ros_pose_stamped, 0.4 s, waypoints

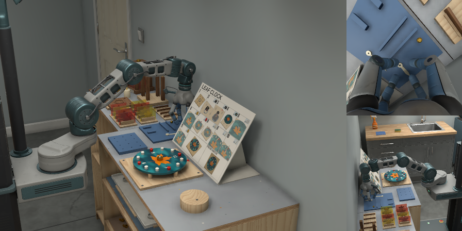R 688 171 38, -5 0 -100, 100 -1 -5, 44, tips 0 -31 158, 31 0 158, 0 32 158, -32 0 157. Base. Camera -140 -1639 871, 37 85 -38, 92 -39 0
pose: {position: {x: 0.6884, y: 0.1714, z: 0.0382}, orientation: {x: -0.710, y: -0.704, z: 0.016, w: 0.016}}
gripper: {position: 0.0441}
thumb: {thumb_x: 0.0000, thumb_y: -0.0314, thumb_z: 0.1576}
index: {index_x: 0.0313, index_y: 0.0000, index_z: 0.1576}
middle: {middle_x: 0.0000, middle_y: 0.0317, middle_z: 0.1576}
ring: {ring_x: -0.0317, ring_y: 0.0000, ring_z: 0.1575}
base: {forward: 0.0000, left: 0.0000, turn_left: 0.000}

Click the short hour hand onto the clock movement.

pose: {position: {x: 0.6989, y: 0.1604, z: 0.0242}, orientation: {x: -0.750, y: -0.661, z: 0.017, w: 0.017}}
gripper: {position: 0.0442}
thumb: {thumb_x: 0.0000, thumb_y: -0.0315, thumb_z: 0.1576}
index: {index_x: 0.0312, index_y: 0.0000, index_z: 0.1573}
middle: {middle_x: 0.0000, middle_y: 0.0319, middle_z: 0.1575}
ring: {ring_x: -0.0324, ring_y: 0.0000, ring_z: 0.1577}
base: {forward: 0.0001, left: 0.0000, turn_left: 0.000}
